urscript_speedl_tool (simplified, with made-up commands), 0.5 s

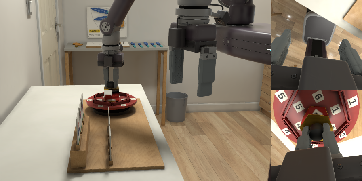R -94 327 1206, 0 100 -1, -99 1 15, 25. L 113 170 635, 0 100 0, -41 0 91, 94. Base. Camera 444, 0 28 96, 100 -1 0

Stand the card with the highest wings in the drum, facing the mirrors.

right: speedl(in_tool([0.000, 0.001, -0.003, 0.00, 0.00, 0.00]), a=5)
right: rq_move(152)
left: speedl(in_tool([0.000, 0.000, 0.000, 0.00, 0.00, 0.00]), a=5)
left: rq_move(0)
set_base([0.000, 0.000, 0.000])
